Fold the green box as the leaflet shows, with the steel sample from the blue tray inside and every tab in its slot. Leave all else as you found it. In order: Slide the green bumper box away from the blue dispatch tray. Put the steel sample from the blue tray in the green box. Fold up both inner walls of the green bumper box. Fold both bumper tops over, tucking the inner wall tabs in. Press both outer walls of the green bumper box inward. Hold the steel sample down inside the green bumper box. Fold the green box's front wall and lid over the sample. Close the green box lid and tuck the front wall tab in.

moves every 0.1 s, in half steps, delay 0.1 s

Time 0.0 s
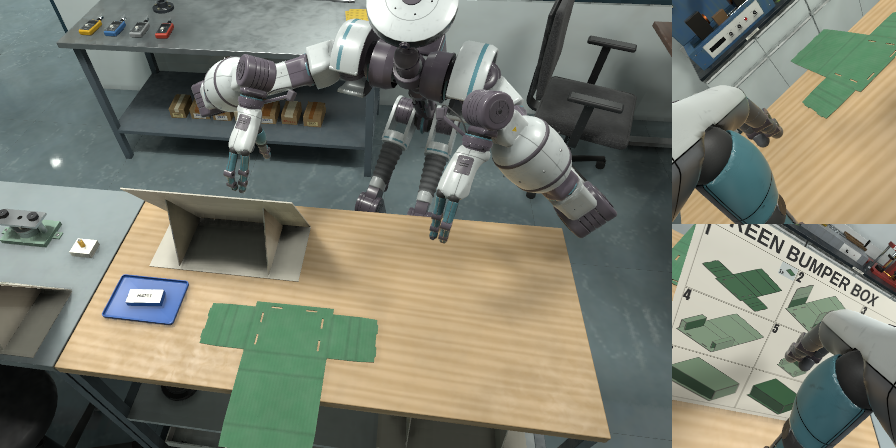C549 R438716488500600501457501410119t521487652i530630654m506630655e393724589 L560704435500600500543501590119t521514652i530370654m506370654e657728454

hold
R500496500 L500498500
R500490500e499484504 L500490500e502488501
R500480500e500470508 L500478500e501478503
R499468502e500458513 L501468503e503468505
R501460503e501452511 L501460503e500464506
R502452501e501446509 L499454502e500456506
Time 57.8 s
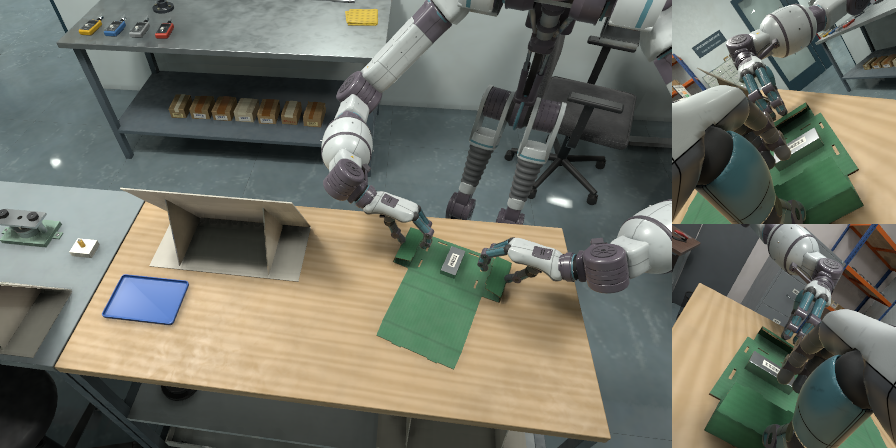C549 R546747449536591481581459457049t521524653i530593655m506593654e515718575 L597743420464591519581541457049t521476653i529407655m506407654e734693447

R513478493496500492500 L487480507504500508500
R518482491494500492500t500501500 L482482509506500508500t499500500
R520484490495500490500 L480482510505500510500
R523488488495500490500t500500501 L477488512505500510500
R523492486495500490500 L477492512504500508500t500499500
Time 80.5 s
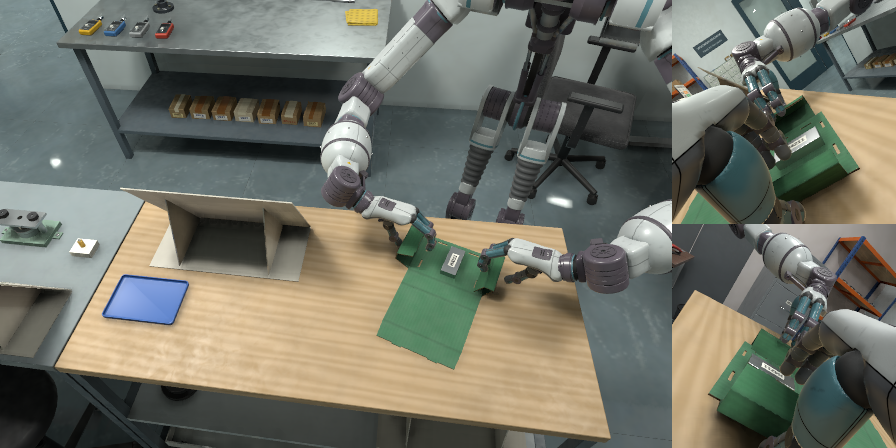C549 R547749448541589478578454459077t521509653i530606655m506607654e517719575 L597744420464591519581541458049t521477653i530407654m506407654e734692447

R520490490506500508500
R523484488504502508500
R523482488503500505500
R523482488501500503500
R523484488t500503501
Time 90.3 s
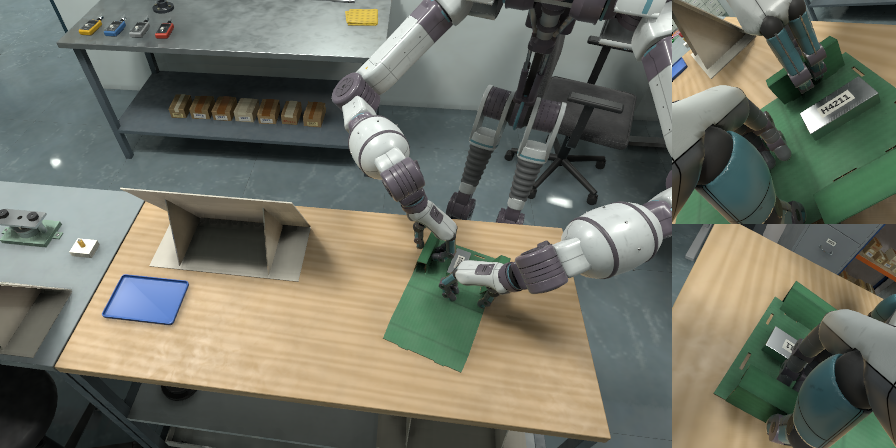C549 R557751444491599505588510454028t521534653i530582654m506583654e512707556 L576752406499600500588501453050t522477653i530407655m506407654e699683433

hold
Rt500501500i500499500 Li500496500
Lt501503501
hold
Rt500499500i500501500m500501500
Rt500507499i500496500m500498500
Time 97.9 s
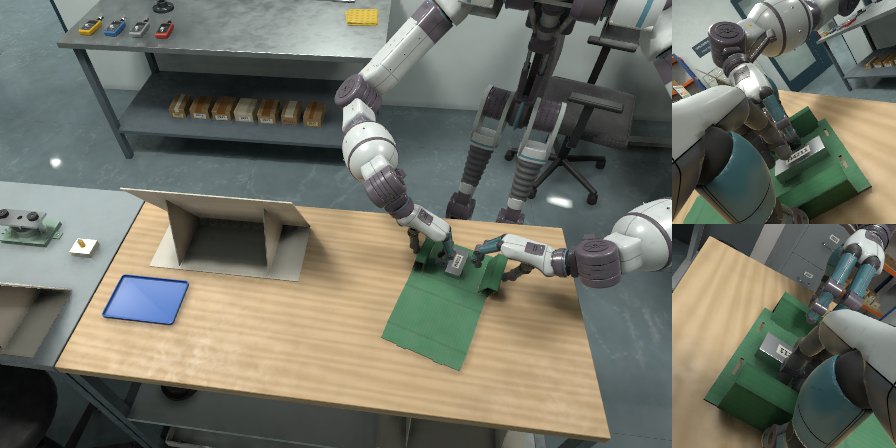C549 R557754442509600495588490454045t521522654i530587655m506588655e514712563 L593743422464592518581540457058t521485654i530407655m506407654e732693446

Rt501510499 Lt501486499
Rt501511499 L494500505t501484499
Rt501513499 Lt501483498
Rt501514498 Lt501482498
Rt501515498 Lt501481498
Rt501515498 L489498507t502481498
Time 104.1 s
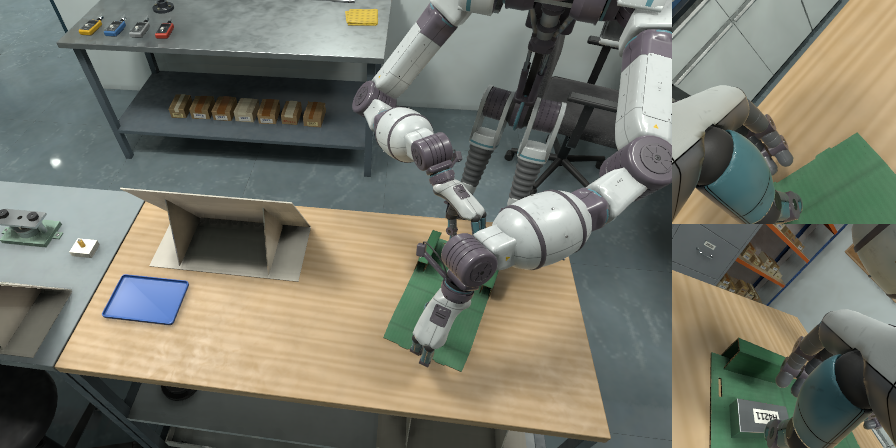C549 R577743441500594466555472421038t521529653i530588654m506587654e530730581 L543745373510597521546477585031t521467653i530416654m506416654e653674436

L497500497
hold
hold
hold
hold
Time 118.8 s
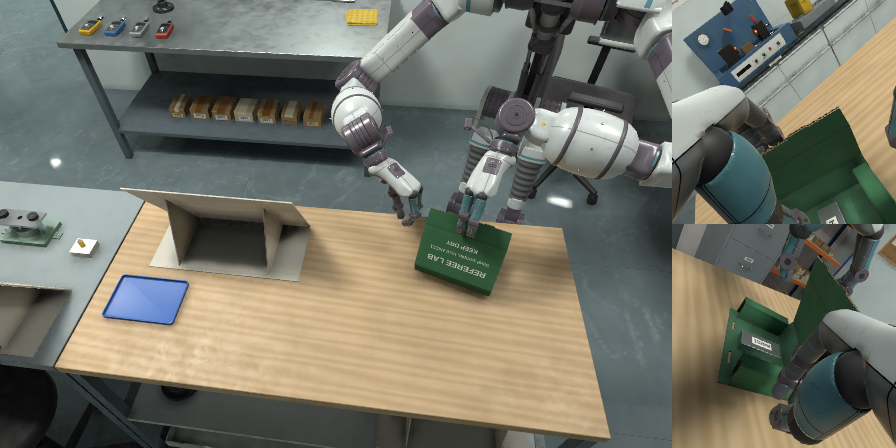C549 R539737458510598486571483431007t522545653i529572655m506572654e513716583 L577714439490598480544522587069t521486653i530398655m506397655e702675430

R460510412529472494500 L515540526513500493500
R470510407528472496500 L514536528517500493500e501510503
R482512404528474496500 L514536528522500490500e501508503
R503518398526478496500 L513536525525500487500e499508504
R521522393524482497500 L510538520527500487500e498510506
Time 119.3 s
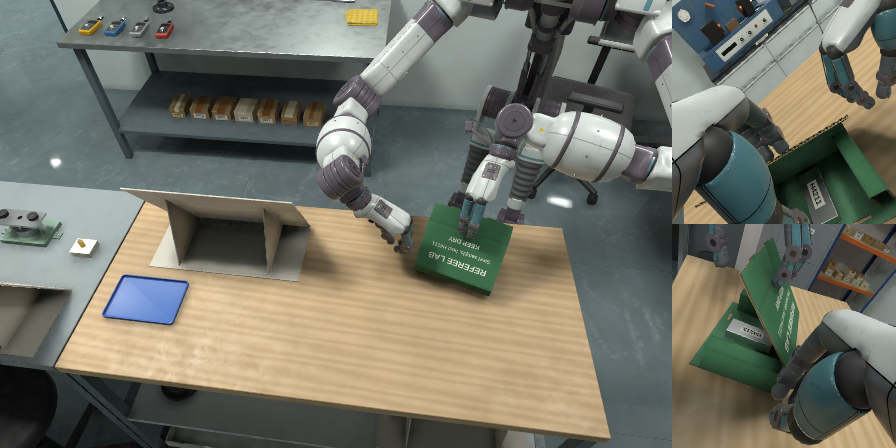C549 R532740439516598510584492446007t522545653i529572655m506572654e514707551 L581723445496600491544510589069t521486653i530398655m506397655e703678431

R546532401520486498500 L507540517527500487500
R564538415516490501500 L508542513528500486500
R579542435511494504500 L504538508525500487500
R584538453507498504500 L500532500519500491500i500499500
R580536473 L492526479512500495500
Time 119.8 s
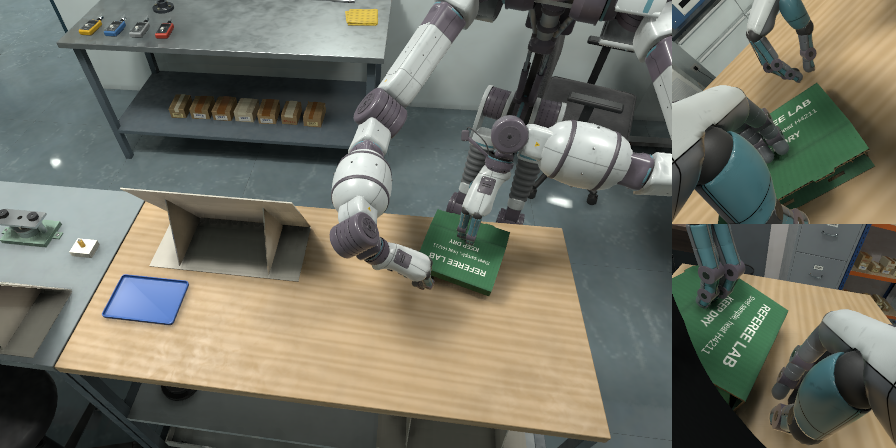C549 R546749416517594530590498456007t522545653i529572655m506572654e531696515 L583733450508599515544483588068t521486653i530398655m506398654e702681433

R567530487501500503500 L487518460
R552524500 L485510460492500504500
R544518507 L487510473482500509500e506498500
R531512514 L495516490473500513500
R518504516 L500516500472500514500
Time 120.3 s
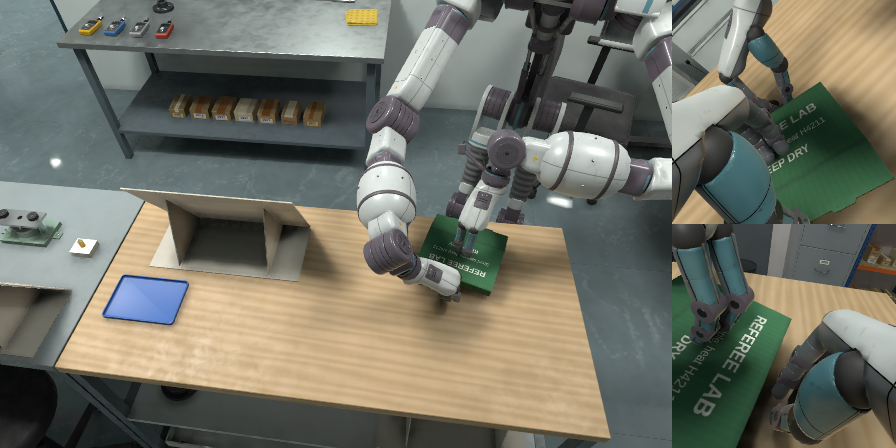C549 R560755415515594531590500456007t522545653i529572655m506572654e536700515 L580737443507599514544485589068t521486653i530398655m506398654e702681433

R507500513 L503512505480500510500
Lt500497500
Ri501500500
R500502500 Lt500494500
Lt501493500
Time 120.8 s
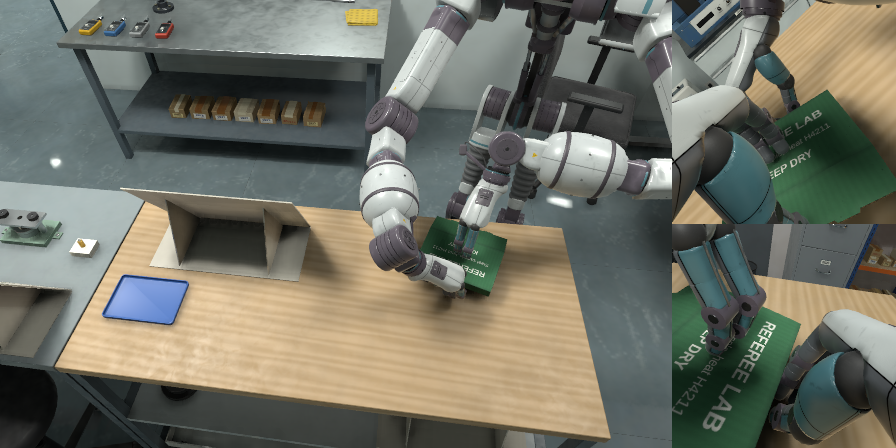C549 R562755417515594531589500455006t522545653i530572655m506572654e535702518 L580738442500600501544499590073t521491653i530397655m506398654e704683434

Lt501492500
R498500499i500499499e504506501 L499508497492502506500t501491500
R494496498500504500500e503506503 L496516492480504510500
R493486496 L497524495470504516500t501490500
R490466491 L501522498467502517500t501493500i500501500
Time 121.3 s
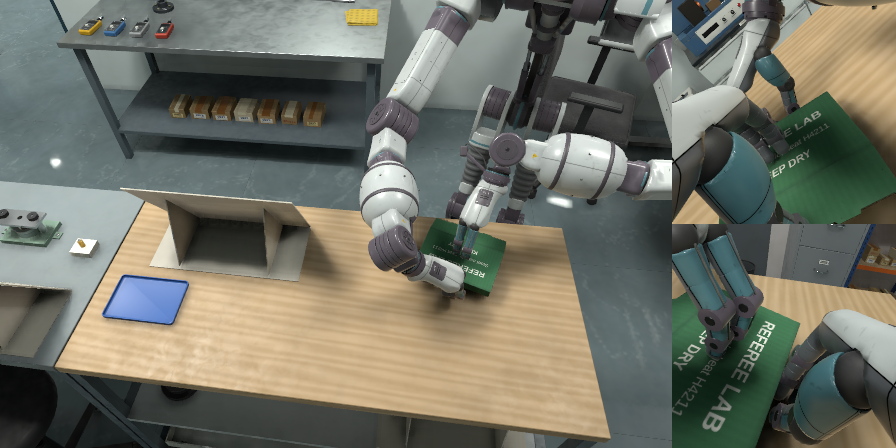C549 R562754416516594531588500453006t522545653i529571654m506572654e535703518 L580740442495599490546511588074t521492653i530397655m506398654e705685435

R497466495 L505522506474502515500t500490500i500505500m500502500
R506476508 L508518509485500508500t501485500i500508500m500504500e510514509
R510494516i501500501 L507514511489500507500t500485499i500509499m500506499
R507496513 L507518511485500508500t500489500i500505500m500505500
Ri501501501 L506520508480500510500t500492500i500502500m500503500
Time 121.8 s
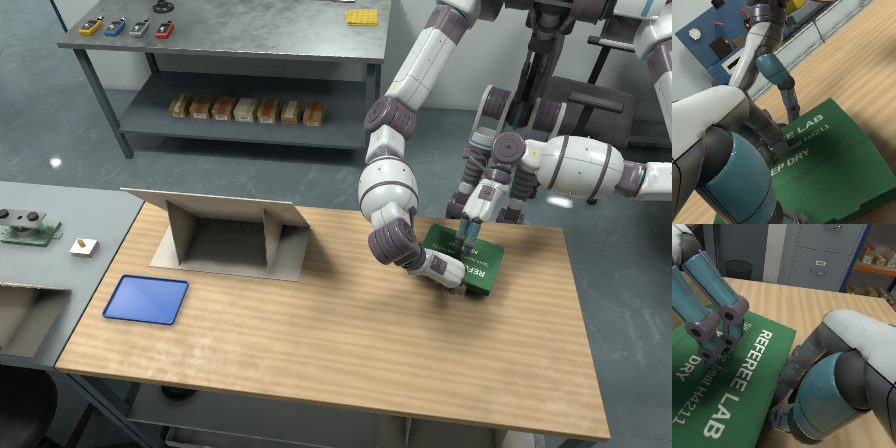C549 R562750417516594530588500453006t522545653i530571655m506572654e534703519 L581742443486596475544529585067t521488653i530402654m506399654e708689438

R501496503 L503518503480500510500t500495500i500501500m500502500
L499518496485500508500t500495500i500498500m500499500
Lt500497500i500497500
Ri501500500 L498514493
Lt501499500i500501500m500503500
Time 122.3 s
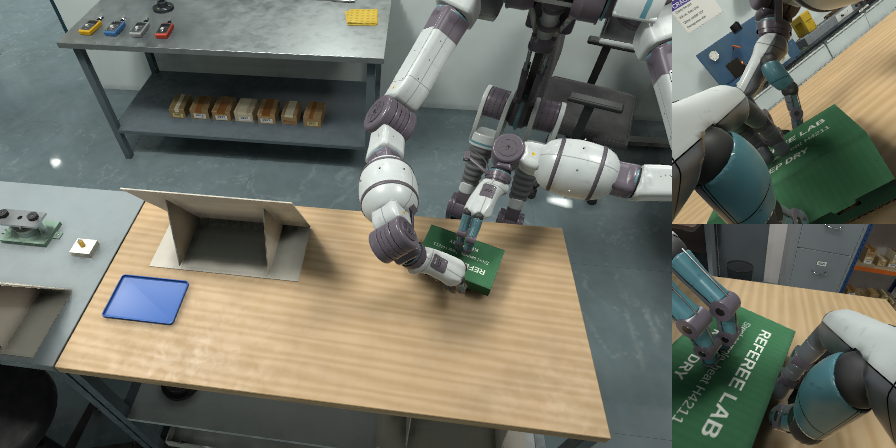C549 R562750418516594531589500453006t522545653i530572655m506572654e534703519 L581743444482592466543538582065t521485653i530401655m506399654e709692439

R500498500500500500500
Ri500500499 Lt501500501
hold
R501500498
R498512499 L499512496495500503500
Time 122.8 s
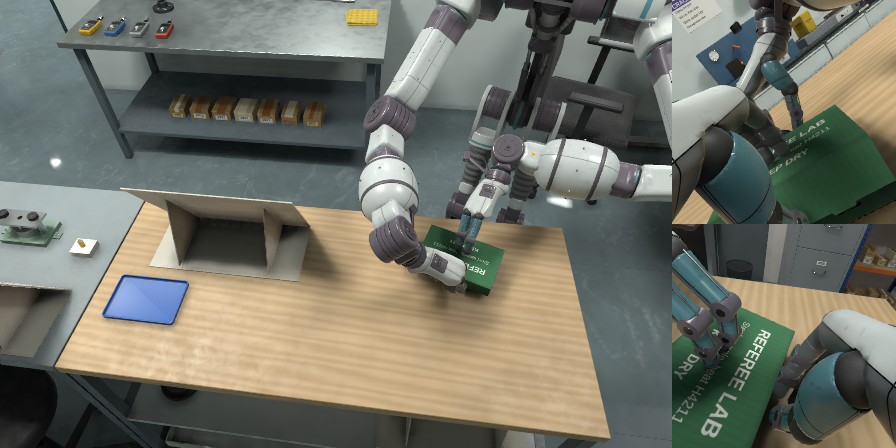C549 R562750418516594530588500453006t522545653i530572654m506572654e534703519 L581743444482592466543538582065t521486653i530402655m506400654e709692439

R497524501501502498500 L499512496493502502500
R499528504 L498514493492502504500e502502501
R501524504 L497514489492500506500
R501514503 L494514486490500505500m500500501
R501508503i500500501 L493516483488500505500t501499500i500496500m500496501
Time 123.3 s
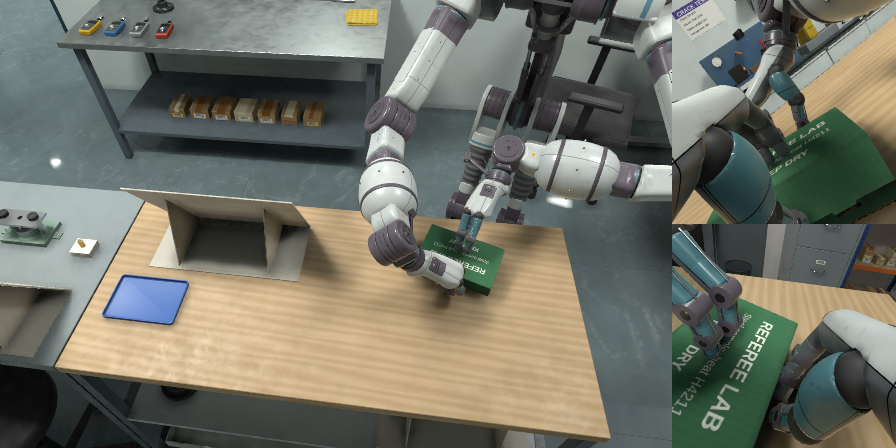C549 R562755419517594531588500452006t522545653i530571654m506572654e534705521 L580743443479590463543543580065t521487653i530402655m506402654e709692439

L490516478490500505500t501499500m500494501
R501502503i500500501 L490512478i500496500m500496500
L491512481
L493510483495500503500t501495501
Lt501492501
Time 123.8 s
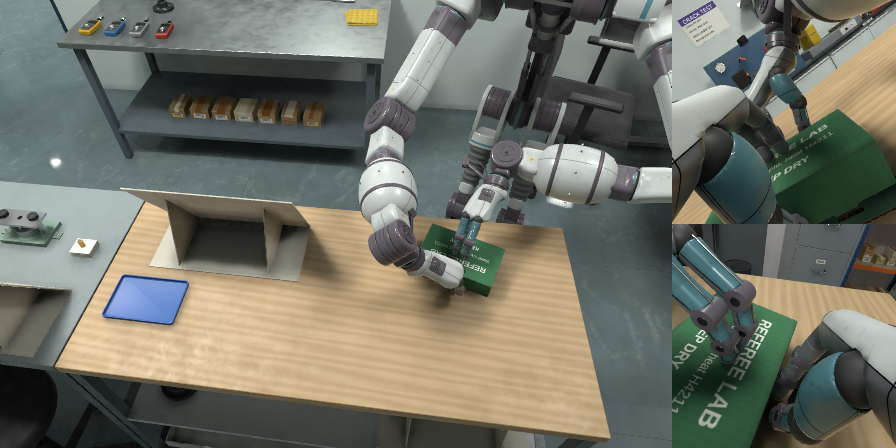C549 R562755419517594530588500452006t522545653i530571655m506572654e534705521 L579745441478589460543545578074t521492653i530398655m506397655e709693440

Ri500501500 Lt501490501
L499504491t501488500
Lt501488500
Lt501487500
Lt501487500
Ri501502500 L496506492497498501500t501486500
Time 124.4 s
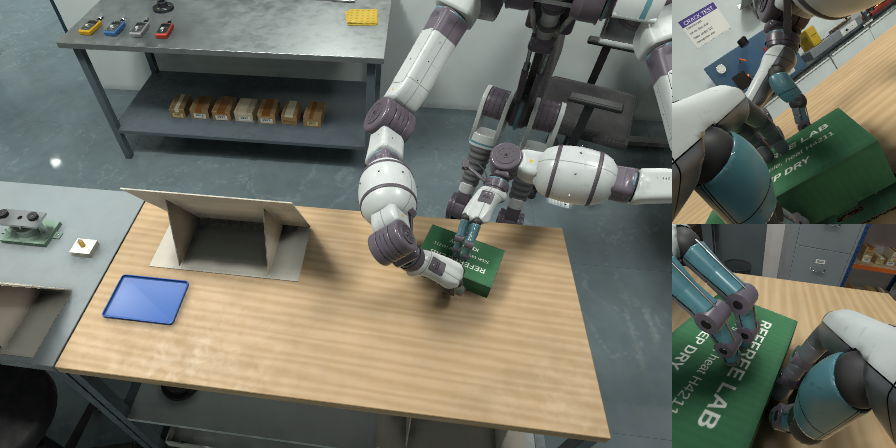C549 R562755419517594530588500452006t522545653i529571655m506572654e534705521 L579745440478589460543546578073t521491653i530398655m506397655e709693440

L496510492503500499500t501485500
R503502503 L497512495505500497500t501485500
L501514498505500497500t501484499e499494496
L504516501505500497500m501503501
Ri502502501 L503514503t501485499
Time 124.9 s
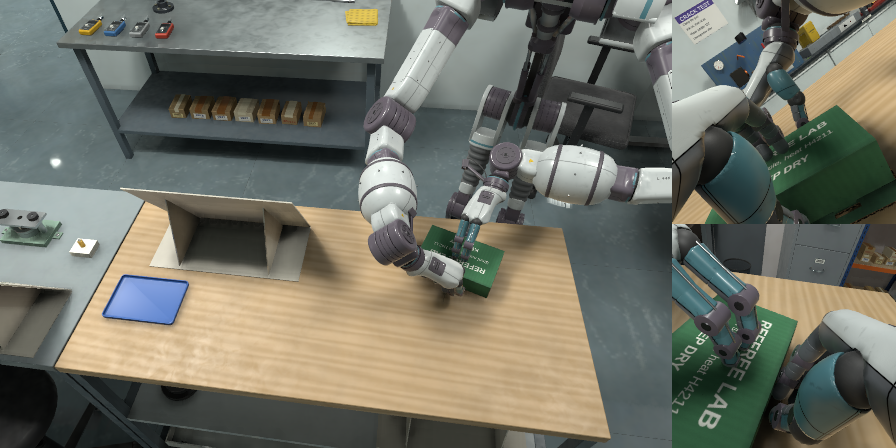C549 R562755419516594530588500452006t522545653i529571654m506572654e534705521 L579746440479590461543544579073t521487653i530396655m506393654e708693439

L505512506i500502500m501506501
L504510508i500503500m500508501
L504510508m500510500
L506508508i500504500m500512500
L505508506m500513499
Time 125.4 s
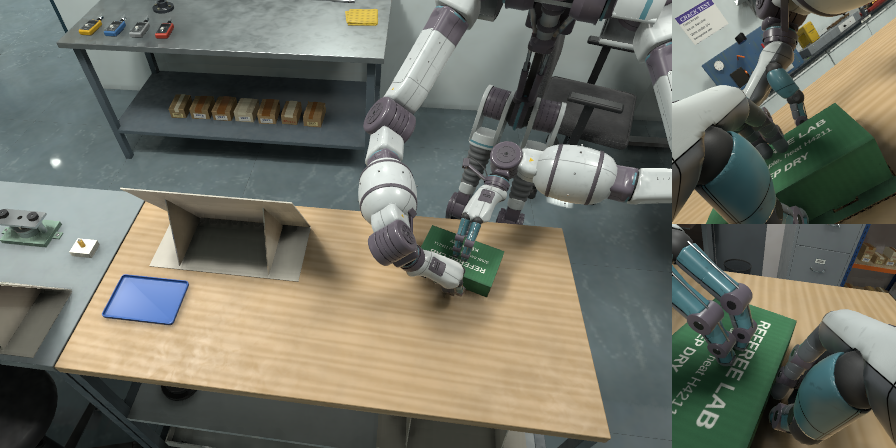C549 R562755419517594530588500452006t522545653i531571654m506572654e534705521 L580746442479590461543544579070t522483653i530395655m506391655e709693440

Ri500502501 L503508503t500492499i500505500m500515499
Lt500494500m500515499
Lt500495500m501516499
Lt500496500i500504500m501516499
Ri500501500 L501510503t500496500i500504500m501517498
Ri499501500 L503510505t500497500m501518498
L506510508t500497499m500518497
L507512511t500498499m500518497
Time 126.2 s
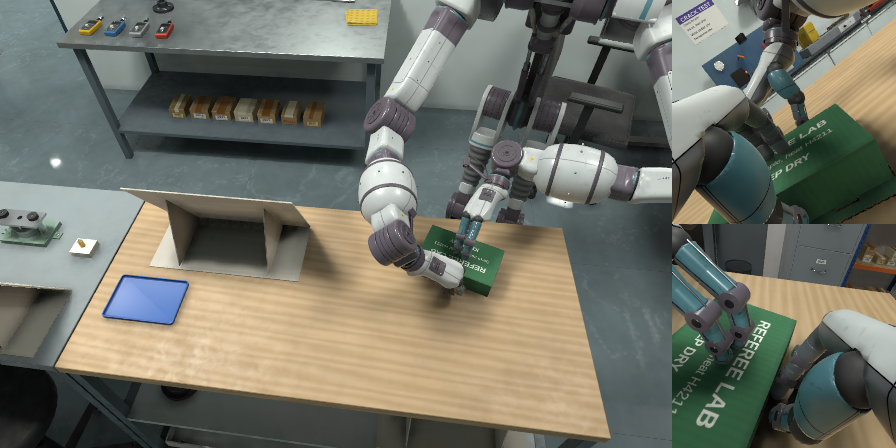C549 R563755420517594530588500452006t522545653i530571655m506572654e534705522 L580746442479590461543544579066t522483654i530399655m506394655e709693440

L505512510m500518497
L503512509t499502500i500501500m500517497
L504512508t499505501
Li500499500
Lt500504500m501516497
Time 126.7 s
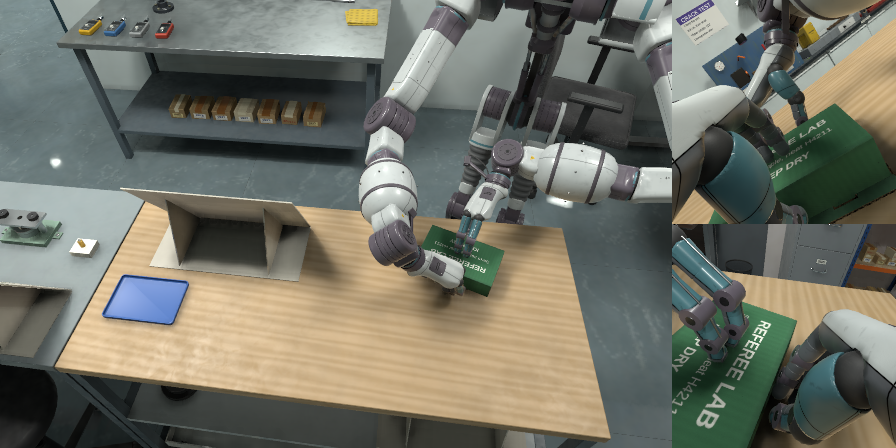C549 R563755420517594530588500452007t522545653i529572655m506572654e534705522 L581746443479590461543544579064t521483653i530400655m505397654e710694440

Ri500499500
L503512505i500499500
L501510503
L500508500i500499500
L499506497i500499500
L498506499m500514498
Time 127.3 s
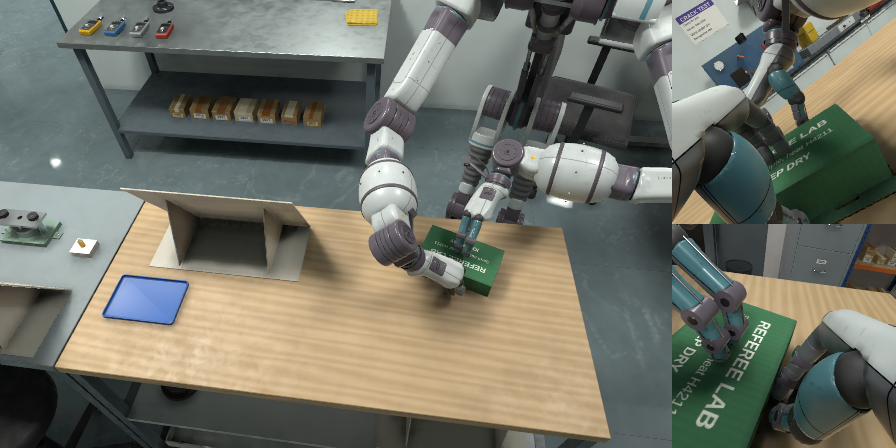C549 R563755419517594530588500452006t522545653i529571655m506572654e534705521 L581745443479590461543544579067t521486653i530398655m506401654e710693440

Lm500512499
Lm500510499
Lm500509499
Lm500508499
Lm500507499
L501508503m500506500
L500504500
Lm500505500
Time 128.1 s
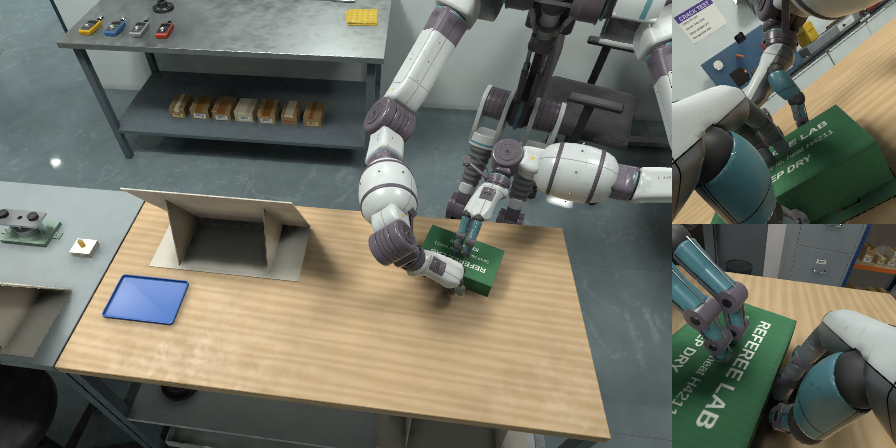C549 R563755420517594530588500452006t522545653i529571655m506572654e534705522 L581745443480590462544543579066t521486653i530398655m506403654e709693440

L499502497m500503500
L498502499m500501500
Lm500499500
Lm500498500
L500502500m501496501
Lm501496501
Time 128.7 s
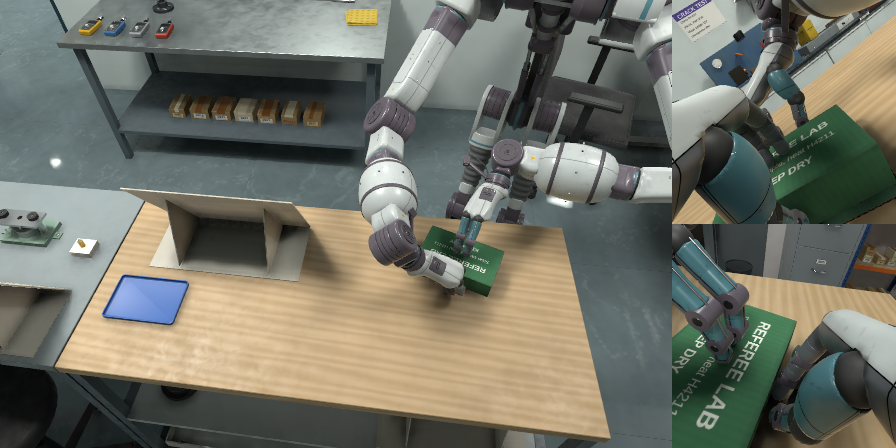C549 R563755419517594530588500452006t522545653i529571655m506572654e534705522 L580745442480590463543543579066t521486653i530398655m506403654e709693440

L501504503m500496501
L503510505m500497500e498500499
L504514508
L504514508m500499500
L503512505
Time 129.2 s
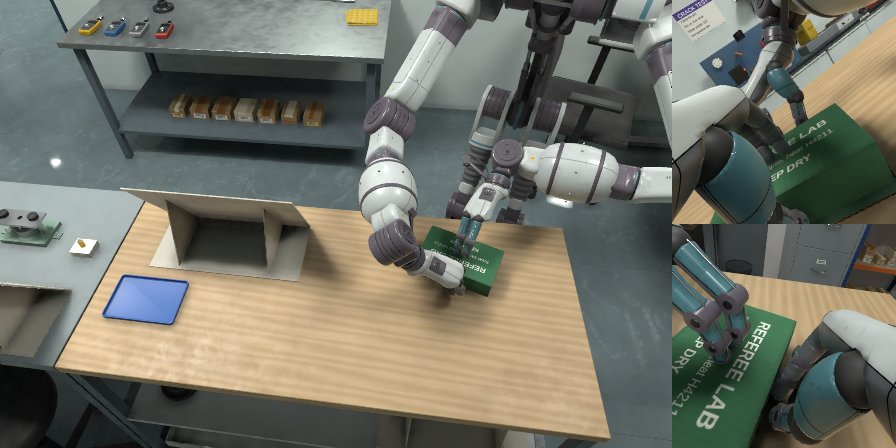C549 R563755420517594530588500452006t522545653i529571655m506572654e534705522 L581746443479590462543543579069t521486653i530398655m506396654e709693440

Lm499503500
L500504500
L500496500m499505500
L503486503
L506476508505500497500m500505500
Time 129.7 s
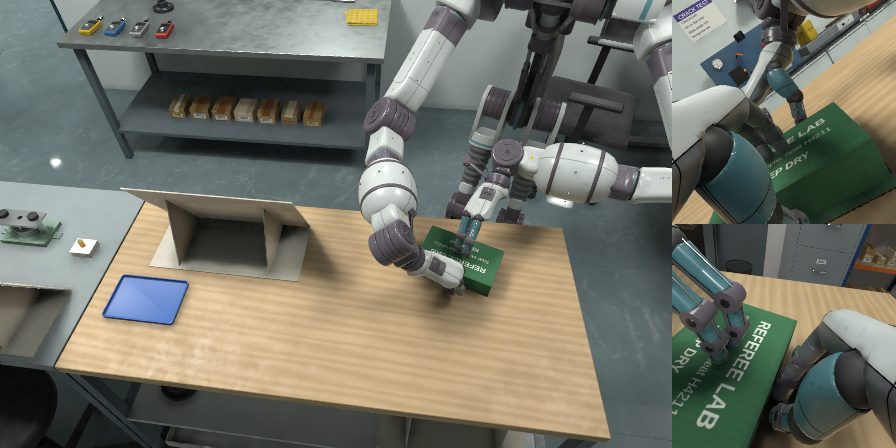C549 R563755419517594530588500452006t522545653i529571655m506572654e534706522 L581746444480590462544543579069t521487653i530398655m505397654e710693440

L506478508m501501500
L503488505m501499500
hold
hold
hold
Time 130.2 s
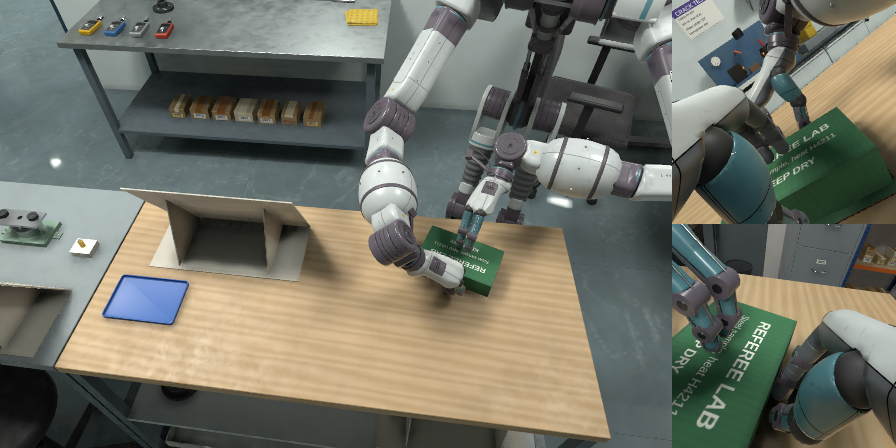C549 R563755419517594530588500452006t522545653i529571655m506572654e534705522 L582742445480591464544541580068t521487653i530398655m506399654e710692439

R478488491t500498500i500502500m500502500 L505464497508502494500e503470484
R457472484499502502500t500494500i500506500m500505500 L513428493518504491500e511444472
R440450490497502501500t500491500i500509500m500508500 L528408477521508488500e537420468
R440446511497502503500t500489500i500511500m500510500 L548426467524512484500e566418477
R437436526495502503500t500489500i500511500m500511500 L562432455522514484500e585412483
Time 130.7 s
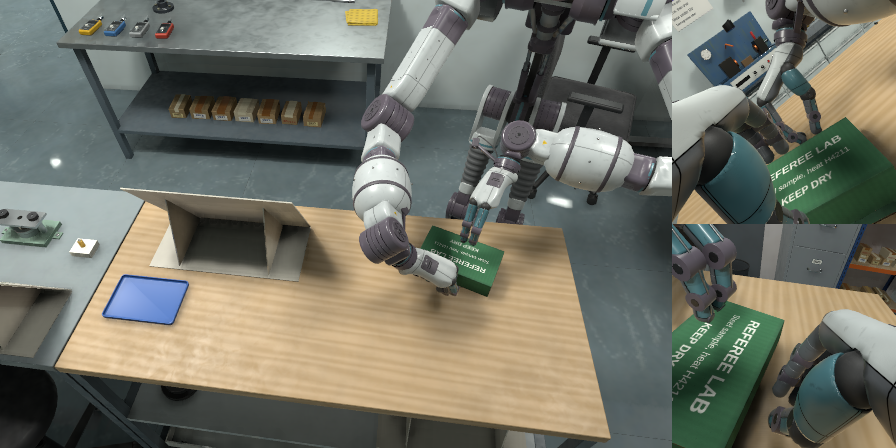C549 R554748417516594529588500452019t522538653i529578655m506578654e530700521 L586730443485596475549529582068t521487653i530398655m506398654e716680434

R439424535492500504500t500489500i500511500m500512500 L567430452521516486500e593410491
R439424540492500504500t500490500i500510500m500510500 L568434450521516486500e593412498
R439424540494500505500 L563440453521516488500e583422503
R436424538495500503500m500503500 L541460469515510492500e553448504
R441430536495498503500 L517484486
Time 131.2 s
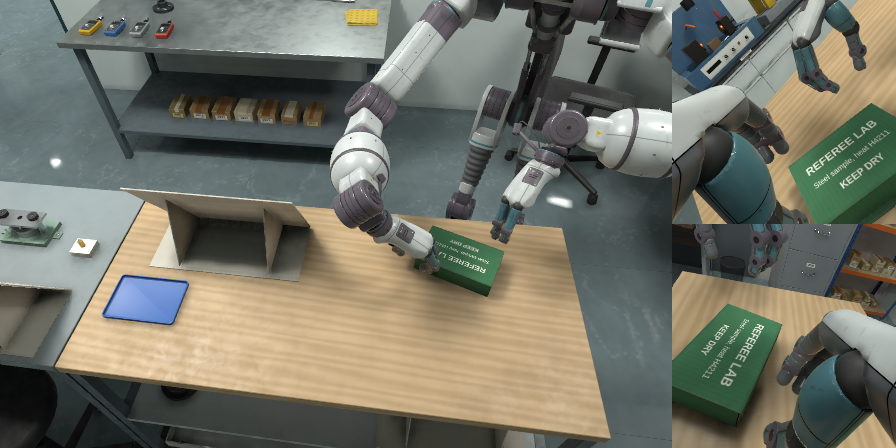C549 R538729426513596523587500451048t521524653i530592655m506592654e517696530 L602714433495600493562509578068t521487653i530398655m506398654e736660434

R459452523
R484480510500500500500
hold
hold
R501500498 L503498499
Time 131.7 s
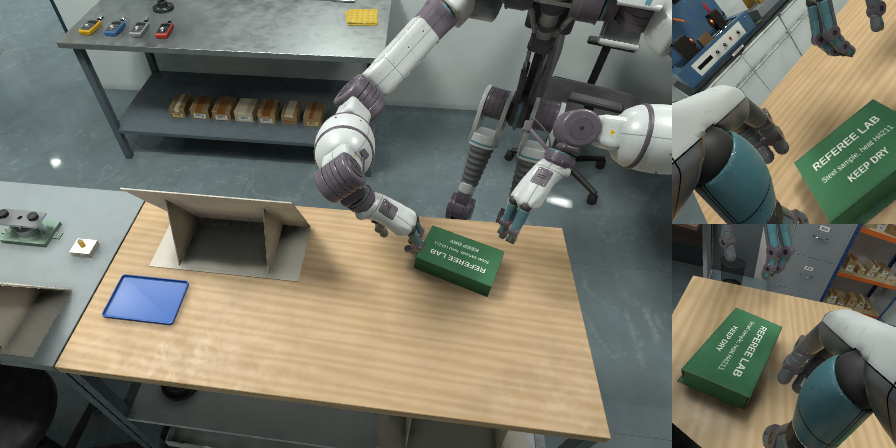C549 R532722429512597521587500451049t521523653i530593655m506593654e514694533 L603714432495600495563507578068t521487653i530398655m506398654e736660434

hold
hold
L500500500
hold
hold
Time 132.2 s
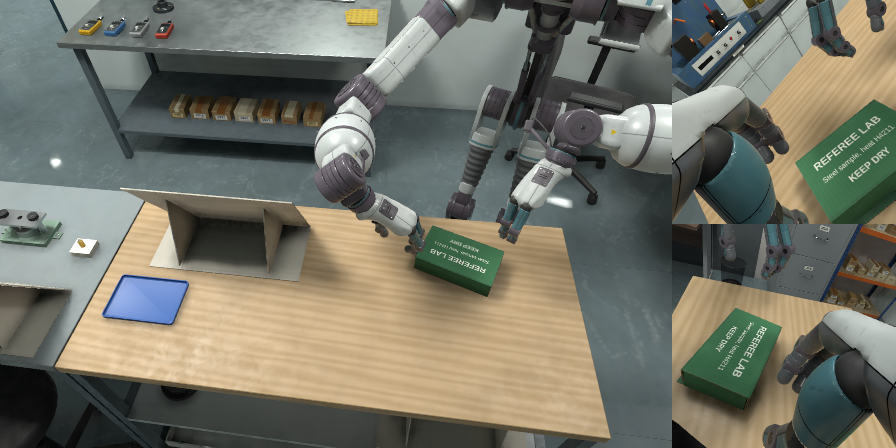C549 R532722429512597521587500451049t521523653i530593655m506593654e514694533 L603713433495600495563507578068t521487653i530398655m506398654e737660434

hold
hold
hold
hold
hold
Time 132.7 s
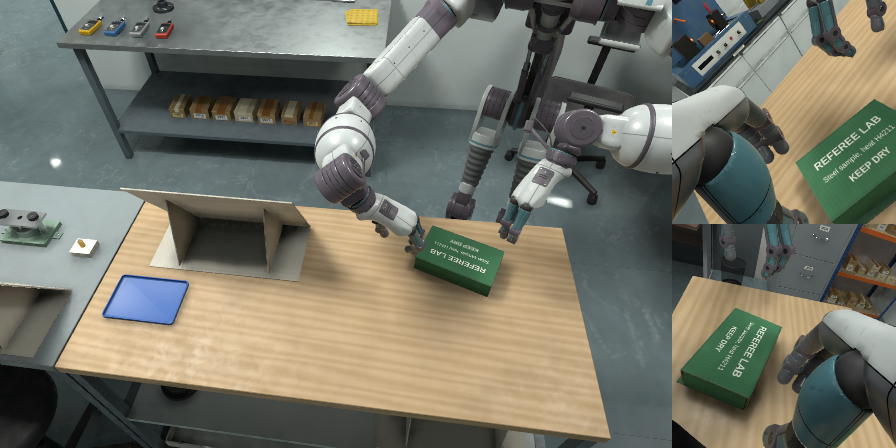C549 R532722429512597521587500451049t521523653i530593655m506593654e514694533 L603713432495600495563507578068t521487653i530398655m506398654e737660434

hold
hold
hold
hold
hold
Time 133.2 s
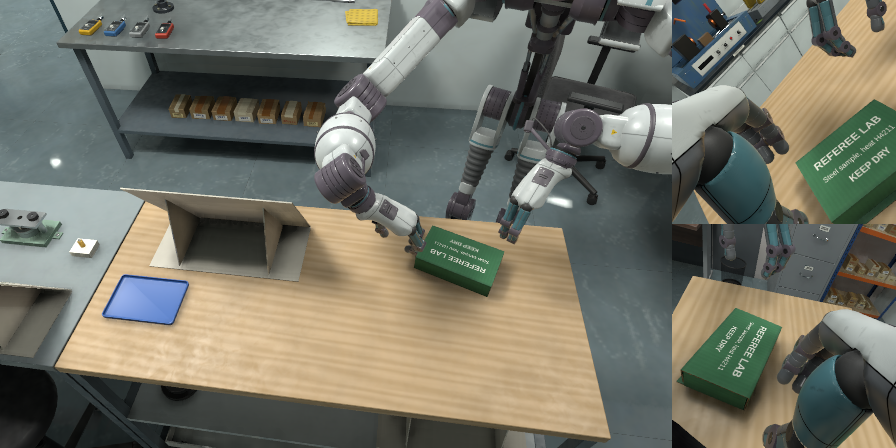C549 R532722429512597521587500451049t521523653i530593655m506593654e514694533 L603713432495600495563507578068t521487653i530398655m506398654e737660434

done
